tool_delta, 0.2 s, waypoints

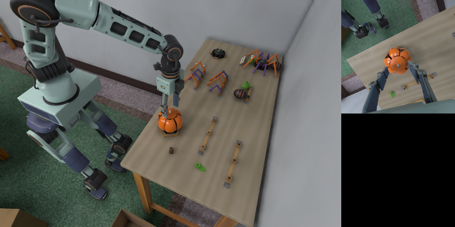R 7 624 563, 1 100 0, 58 -1 82, 67. Base. Camera 1569, 1 76 65, 100 -1 0

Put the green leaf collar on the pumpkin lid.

R473488494500500502479 B500500500
